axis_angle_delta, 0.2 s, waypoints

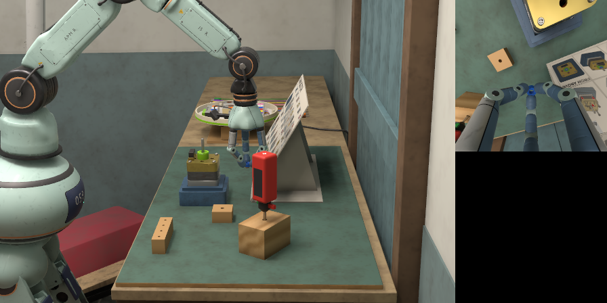R 542 -29 145, 1 0 -100, 80 60 1, 12, tips 0 -13 146, 12 7 146, -12 7 146. Base. Camera 611 -1722 693, -7 95 -29, 100 6 -2

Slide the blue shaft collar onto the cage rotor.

position: -3.8 2.7 2.6; rotation: 0.03 0.08 1.00 7.0; gripper: 0.0; thumb: 0.0 0.7 -0.3; index: -0.9 -0.6 -0.5; middle: 0.9 -0.6 -0.5
base: 0.0 0.0 0.0
